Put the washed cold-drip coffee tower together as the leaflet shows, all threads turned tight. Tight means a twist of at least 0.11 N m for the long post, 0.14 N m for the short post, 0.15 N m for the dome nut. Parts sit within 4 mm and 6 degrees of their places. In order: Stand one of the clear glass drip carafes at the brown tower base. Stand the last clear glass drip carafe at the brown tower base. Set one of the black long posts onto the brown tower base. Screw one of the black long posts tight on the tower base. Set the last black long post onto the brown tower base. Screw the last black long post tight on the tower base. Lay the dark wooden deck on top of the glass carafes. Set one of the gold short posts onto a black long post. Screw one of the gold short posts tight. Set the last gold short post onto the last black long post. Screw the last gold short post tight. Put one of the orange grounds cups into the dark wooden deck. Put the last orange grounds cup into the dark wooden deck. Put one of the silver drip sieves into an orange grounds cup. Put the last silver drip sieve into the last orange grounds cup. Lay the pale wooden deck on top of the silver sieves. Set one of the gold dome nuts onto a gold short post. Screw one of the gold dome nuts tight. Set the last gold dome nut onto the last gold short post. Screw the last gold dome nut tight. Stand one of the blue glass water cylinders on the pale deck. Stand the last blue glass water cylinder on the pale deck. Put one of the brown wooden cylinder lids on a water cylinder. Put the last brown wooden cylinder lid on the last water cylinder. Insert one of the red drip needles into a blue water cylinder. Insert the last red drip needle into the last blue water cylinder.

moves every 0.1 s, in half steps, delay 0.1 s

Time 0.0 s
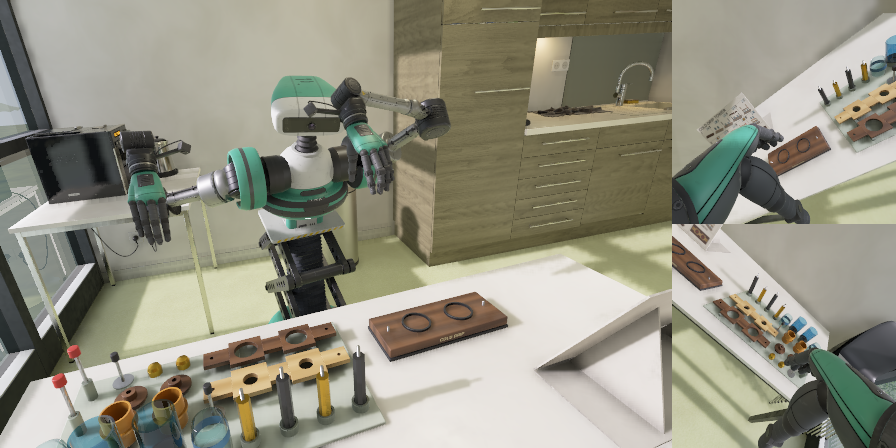C523 R391582455500600499541499409096t515488623i521606624m504606625r487607622l472604602e349591528 L512562463500600500457500590096t515512623i521394624m504394625r487393622l472396602e568537535

hold
R499494502 L499494502
R499484502e502500490 L498484504e499504493
R499472502498500499500e502492486 L498470504498500499500e499500488
R498462504e502478490 L498460504e496486494
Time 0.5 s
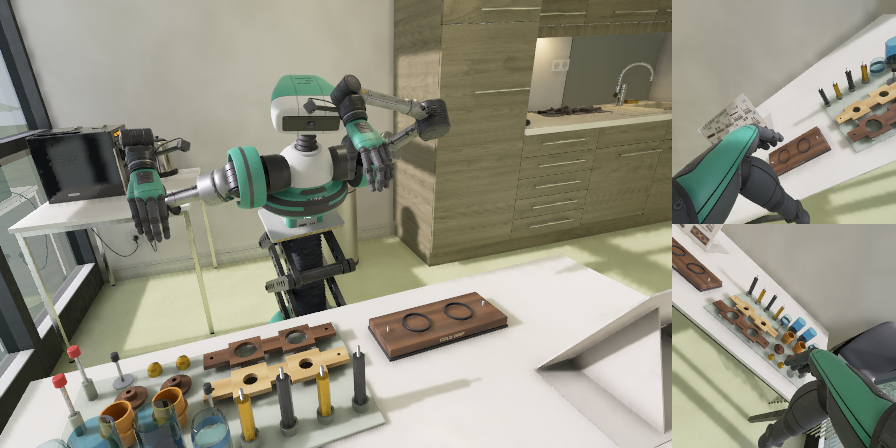C523 R391579455500600499541499409096t515488623i521606624m504606625r487607622l472604602e349591527 L512559464500600500457500590096t515512623i521394624m504394625r487393622l472396602e567538535

R498456504e500466491 L498454504e492476498
R499448502e500462485 L498446504e490474498
R500448500e500460487 L500450500500500500500e489474499
R500454500e499458497 L501454498e490468502
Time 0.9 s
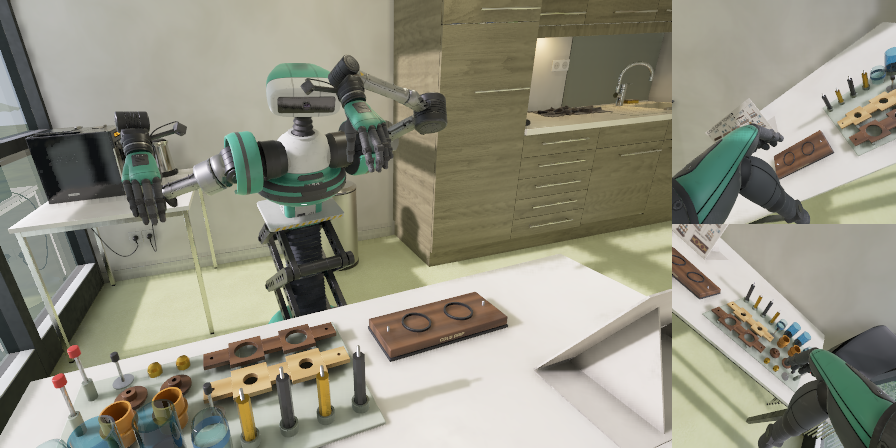C523 R391569455501600499541498409096t515488623i521606624m504606625r487607622l472604602e349585524 L512548465500600499457501590096t515512623i521394624m504394625r487393622l472396602e566533534

R500456500e498458499 L500458500e491468505
R500456500e498458499 L499456502e491466505
R502458501e499458502 L500458500e491466505
R502458501e499460502 L501460498e491466505
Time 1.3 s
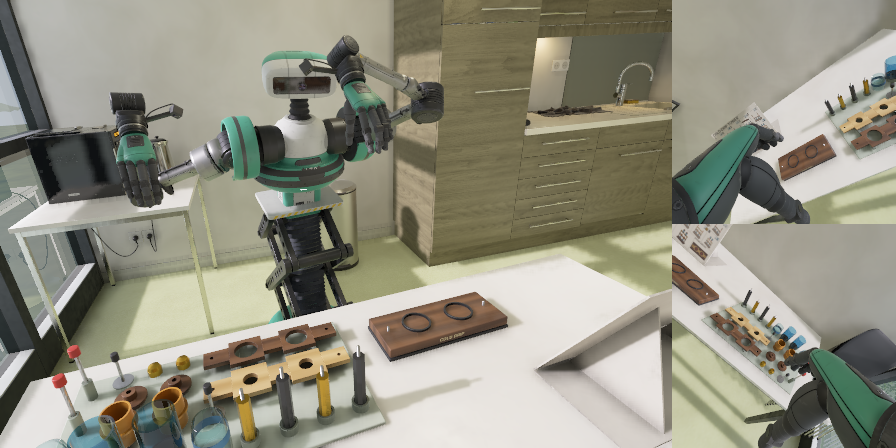C523 R391559455501600499541499409096t515488623i521606624m504606625r487607622l472604602e349575523 L512538465500600499457501590096t515512623i521394624m504394625r487393622l472396602e563526535

R500454500e500458500 L501456498e491466505
R500456500e499458502 L500456500e491466505
R500456500e500456500 L500456500e491466505
R500456500e500456500 L501458498e489468504
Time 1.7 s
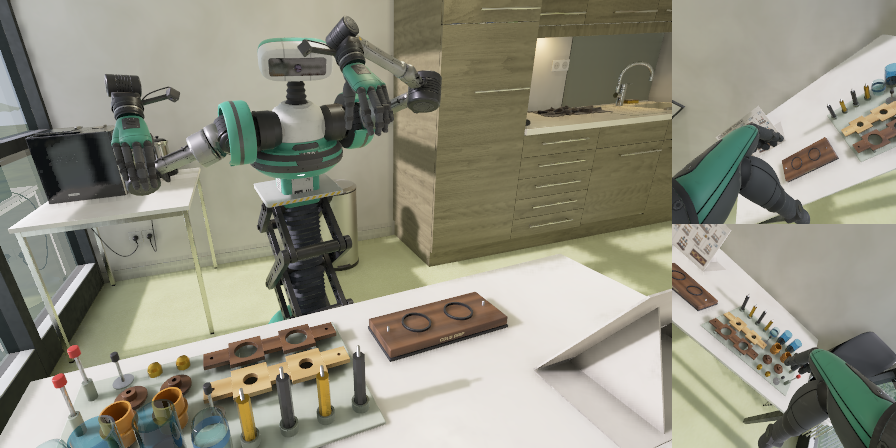C523 R391549455501600499541499409096t515488623i521606624m504606625r487607622l472604602e349565523 L512529464500600499457501590096t515512623i521394624m504394625r487393622l472396602e561518536

R501456498e500458500 L501458498e490470502
R501458498e501460498 L500458500e490470502
R500460500e501462498 L500462500e490472502
R500464500e503466497 L501464498e489478499
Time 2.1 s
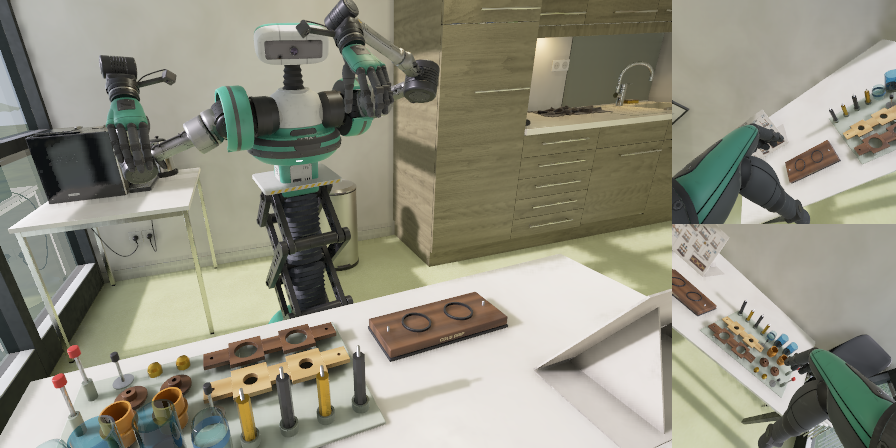C523 R391540455501600499541499409096t515488623i521606624m504606625r487607622l472604602e349556522 L512519464500600499457501590096t515512623i521394624m504394625r487393622l472396602e559511536

R501466498e506470496 L501468498502500501500e490480498
R501474498e506474501 L501474498e494484499
R500486500e507486499 L501486498e493498497
Re508500493 Le494510493
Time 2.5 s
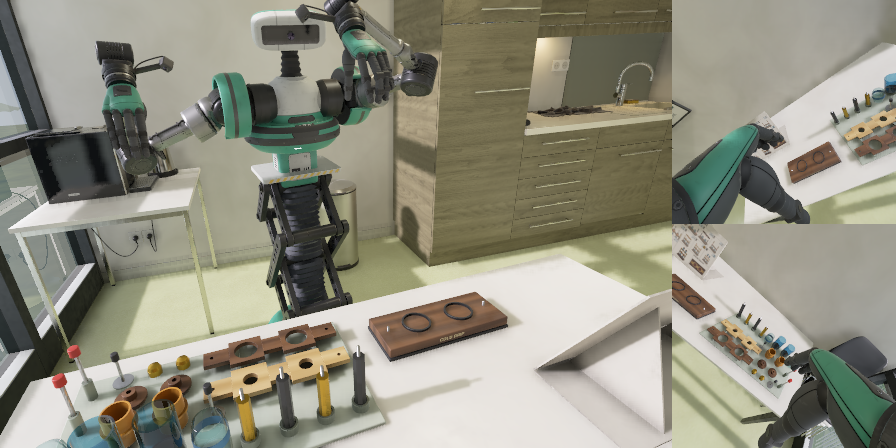C523 R391533455501600499541499409096t515488623i521606624m504606625r487607622l472604602e349549522 L512513464500600500457500590096t515512623i521394624m504394625r487393622l472396602e557507536

R501498498502500501500e504504491
R501498498 L501498498
hold
hold
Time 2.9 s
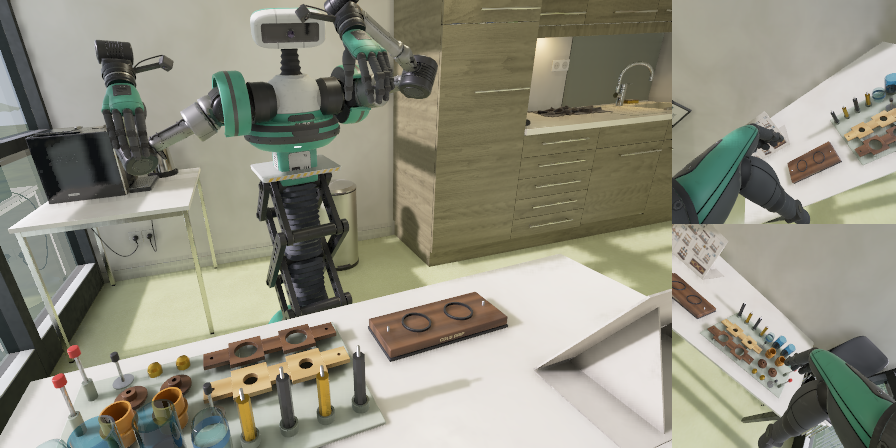C523 R391533454500600500541500409096t515488623i521606624m504606625r487607622l472604602e351549521 L512514463500600500457500590096t515512623i521394624m504394625r487393622l472396602e556508535

B501500501
B505498504
B511496508
B519493514
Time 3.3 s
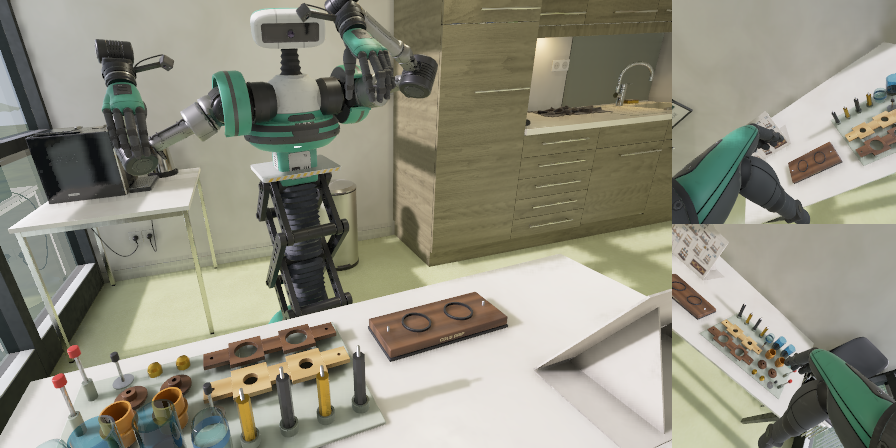C523 R392533454500600500542499409096t515488623i521606624m504606625r487607622l472604602e351549520 L513513463500600499456500590096t515512623i521394624m504394625r487393622l472396602e557508535

R502502492500500500500 B526491519
B531489523
R503500495 B535487525
B538486528
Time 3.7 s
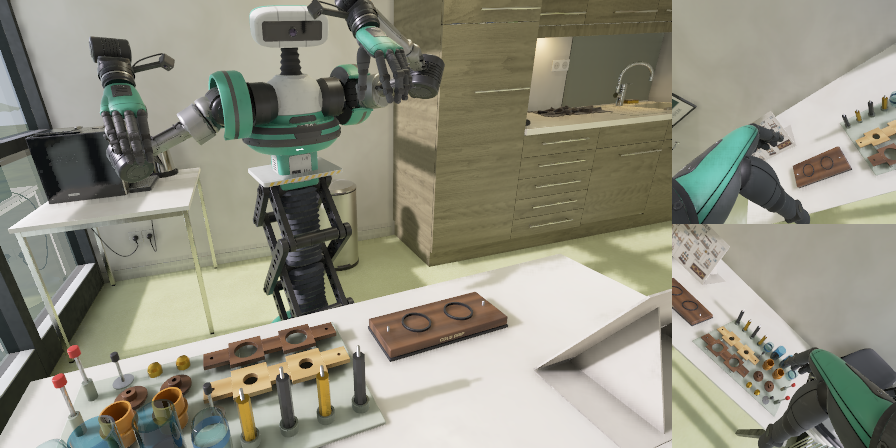C523 R401533436500600499548499412096t515488623i521606624m504606625r487607622l472604602e355549503 L521513453500600500451500587096t515512623i521394624m504394625r487393622l472396602e560508529

B539486529
B539487530
B538487529
B535488526
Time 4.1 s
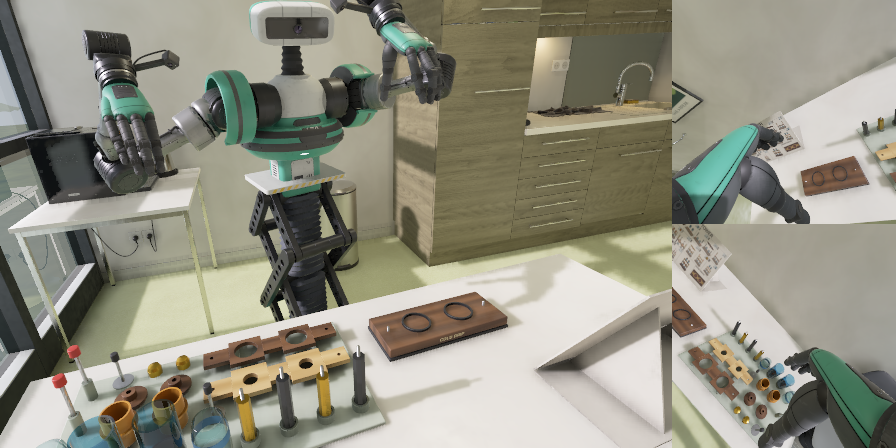C523 R416533413501600500555499417096t515488623i521606624m504606625r487607622l472604602e364549476 L534513441500600500443500582096t515512623i521394624m504394625r487393622l472396602e566508520

B531489523
B526491520
B520493515
B514495510
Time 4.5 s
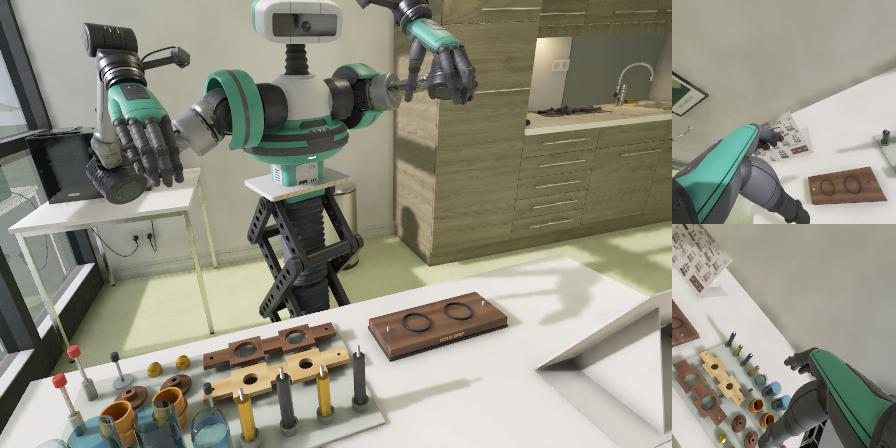C523 R429533397500600500561500421096t515488623i521606624m504606625r487607622l472604602e373549455 L545514432500600500438500578096t515512623i521394624m504394625r487393622l472396602e571508513

hold
hold
hold
hold
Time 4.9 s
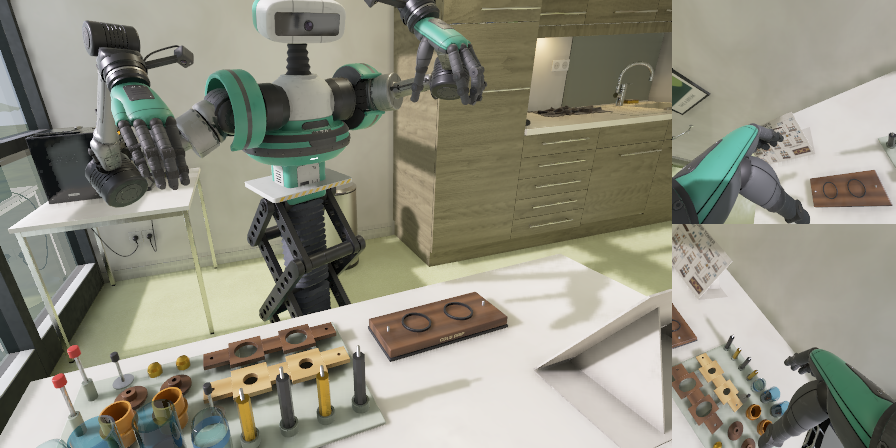C523 R431533394500600500562500421096t515488623i521606624m504606625r487607622l472604602e376549449 L547513431500600500437500578096t515512623i521394624m504394625r487393622l472396602e573508512

hold
hold
hold
hold
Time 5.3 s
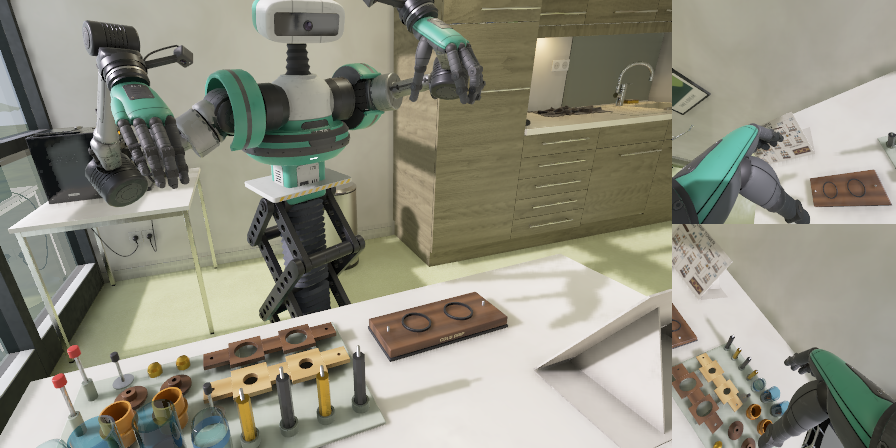C523 R431533394500600500562499421096t515488623i521606624m504606625r487607622l472604602e376549449 L547513431500600500437500578096t515512623i521394624m504394625r487393622l472396602e572508512

hold
hold
R502514492t500501501i500499501m500498500r500498500l500499501 L511502514e513492519
R506532483t500507501i500493501m500493500r500493500l500495503 L525504527e526488539
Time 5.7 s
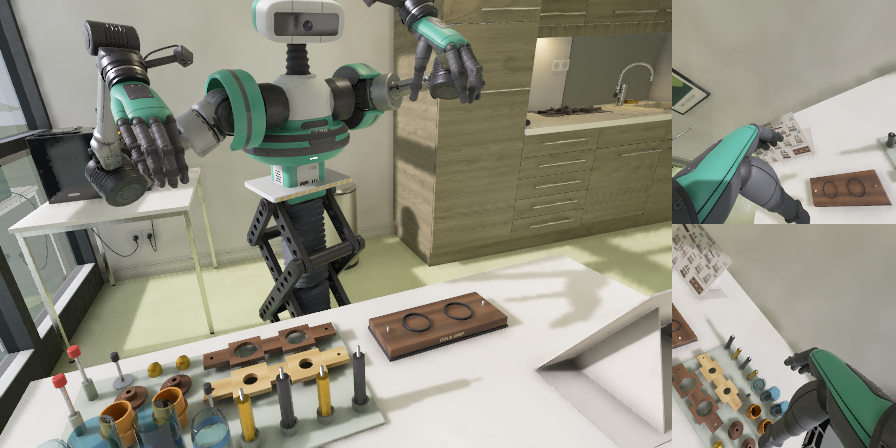C523 R431533394501600499562499421096t515488623i521606624m504606625r487607622l472604602e376549449 L547513432500600500437500578096t515512623i521394624m504394625r487393622l472396602e572508512

R508548477500502500500t500512501i500488501m500488500r500488500l500492504 L535504538e534484555
R510560474t500515501i500486501m500488500r500488500l501492504 L540506547e534480564
R509568467500502500500t500506500i500493500m500494500r500494500 L541504550e534482570
R509580460500504500500t500513501i500494501m500497500r500494500l500494502 L541506550
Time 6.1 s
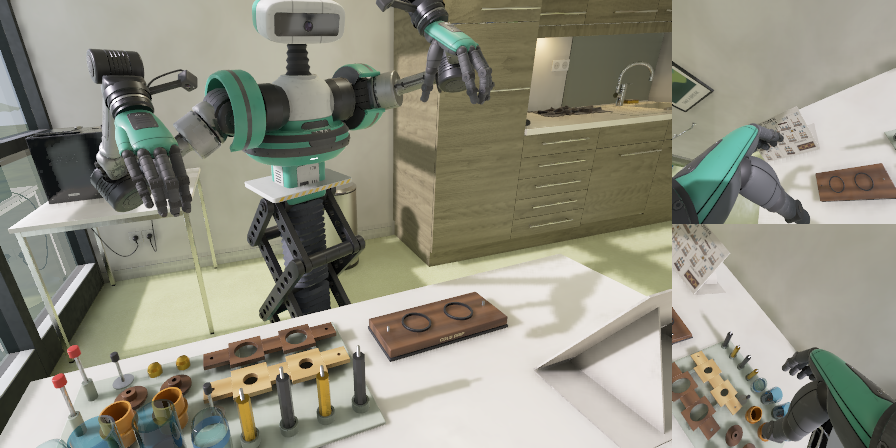C523 R432545389500600500561500421076t515502624i521591626m504594625r488594622l472596607e376553452 L555515440500600499437501578096t515512623i521394624m504394625r487393622l472396602e579504523

R511586457t500503500i500500499m500498500r500498500l500499500 L542502548
R512590455498502499500t500506500i500498500r500496500l500497501 L544506549
R513592453498504499500t501518498i500491500m500494500r500498500 L544506549
R514592456t500499500i500499500m500499500 L542506548
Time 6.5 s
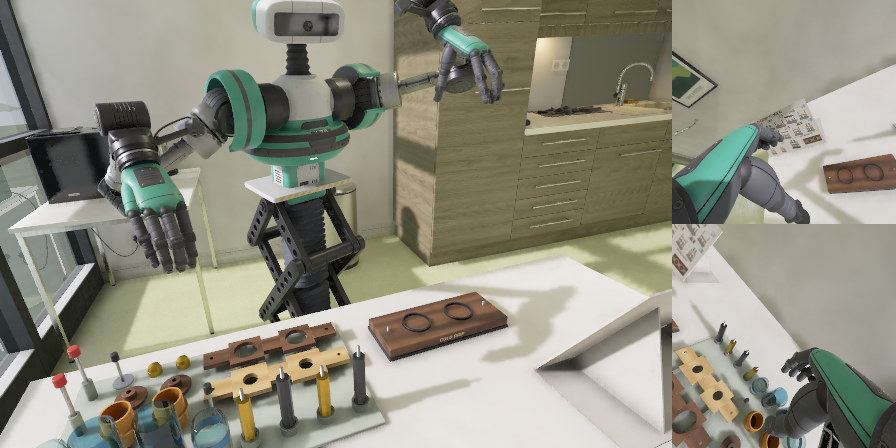C523 R435564379500600500559500419066t515509625i521589625m504591625r488590622l472592608e377558456 L564516451500600499437501578096t515512623i521394624m504394625r487393622l472396602e585506536

R514590456498502499500t500493500m500498500l500498501 L541504550
R512590455498504499500 L541506550e514508561
R512592455l500499500 L542506548
R513590453498504499500 L544504549
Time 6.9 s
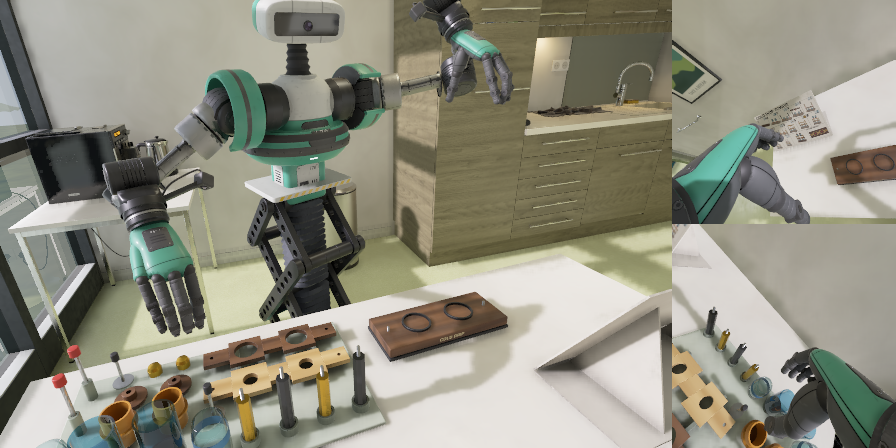C523 R437584369500600500557500418067t515506625i521588625m504589625r488589622l472590609e379560456 L573517462500600499437501578096t515512623i521394624m504394625r487393622l472396602e589509548

R512588455l500501500 L544506549
R511582457498502499500 L542506548
R509574462498502499500 L542506548502502501500
R509562467498504499500 L542506548
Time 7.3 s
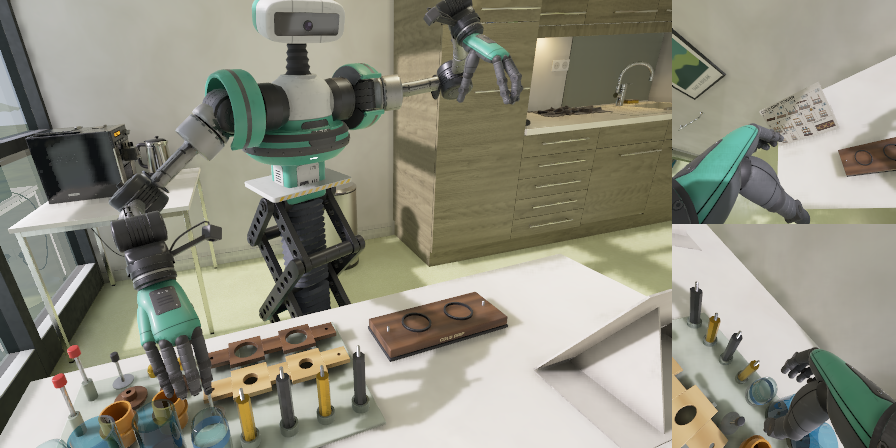C523 R440604360500600501556500417068t515505625i521588625m504589625r488589622l473589609e383563452 L583519472500600499437500578096t515512623i521394624m504394625r487393622l472396602e590512561

R508550473 L541506550
R506542478 L543504551
R505530485 L544506549
R503520488 L542506548
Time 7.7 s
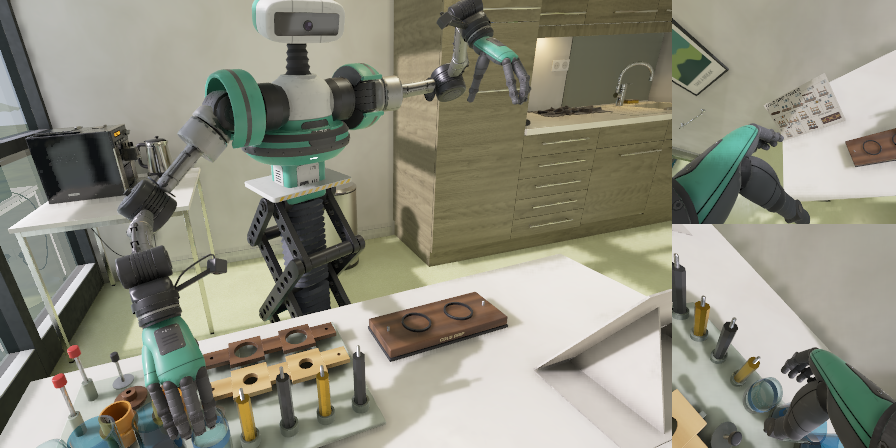C523 R441614354500600500555500416068t515505625i521588625m504589625r488589622l473589609e389566449 L592520483500600500438500578096t515512623i521394624m504394625r487393622l472396602e588514574

L541506550
R501502498 L541506550
L544504549
L544506549
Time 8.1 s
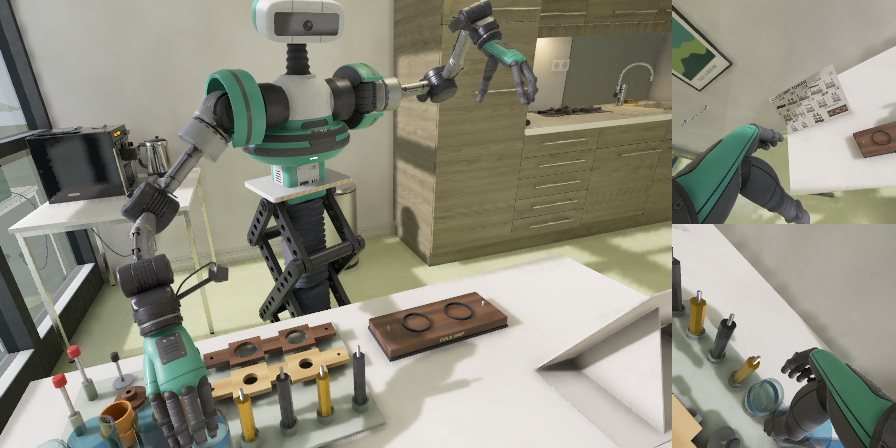C523 R442616353500600500555500416068t515505625i521588625m504589625r488589622l473589609e391566448 L601521494500600500438500578096t515512623i521394624m504394625r487393622l472396602e585516585

L542506548
L542506548
L542506548
L541506550
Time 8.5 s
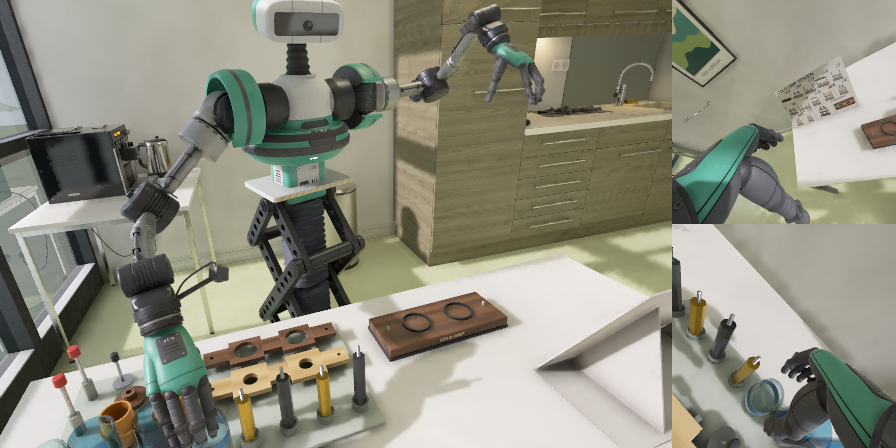C523 R442616353500600500555500416068t515505625i521588625m504589625r488589622l473589609e391566448 L611523504500600500438500578096t515512623i521394624m504394625r487393622l472396602e581516594

L543504551
L542506548
L542506548
L540506547
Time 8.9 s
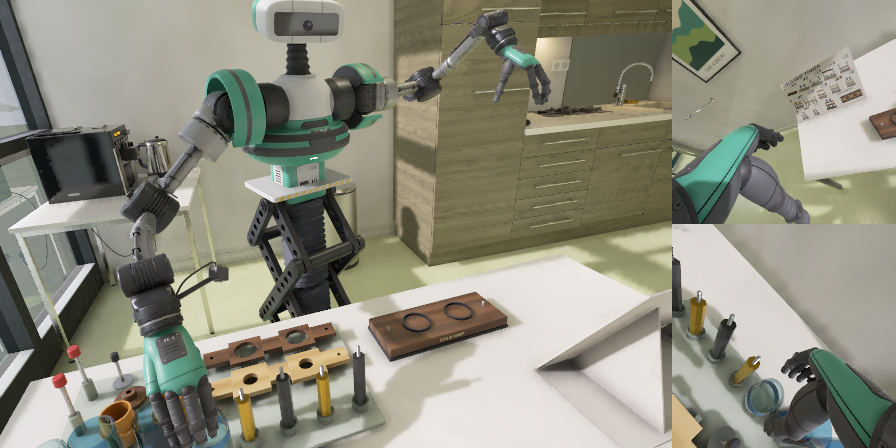C523 R442616353500600500555500416068t515505625i521588625m504589625r488589622l473589609e391566448 L620524515500600500438500578096t515512623i521394624m504394625r487393622l472396602e576516601

L537504544
L532504537
L523504526
L516502518
